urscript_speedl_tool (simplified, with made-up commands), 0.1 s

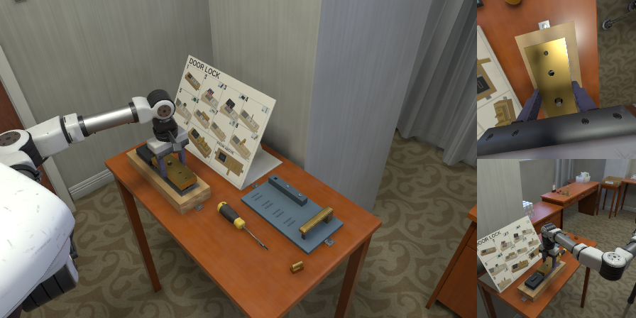R -227 778 875, 0 100 0, -75 0 -66, 58. Base. Camera 865, -2 65 76, 100 4 0

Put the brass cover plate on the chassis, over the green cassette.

speedl(in_tool([0.000, 0.000, 0.048, 0.00, 0.00, 0.00]), a=5)
rq_move(145)
set_base([0.000, 0.000, 0.00])
